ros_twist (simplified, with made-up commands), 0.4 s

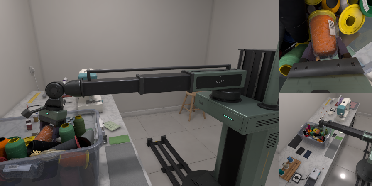R 938 -3 158, 23 14 -96, 77 -63 10, 58. Base. Camera 758 663 520, -28 -91 -31, -96 30 0

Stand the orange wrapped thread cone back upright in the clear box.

twist: {linear: {x: 0.024, y: 0.013, z: 0.014}, angular: {x: 0.18, y: -0.19, z: 0.12}}
gripper: {position: 0.057}
cmd_vel: {linear: {x: 0.000, y: 0.000}, angular: {z: 0.000}}
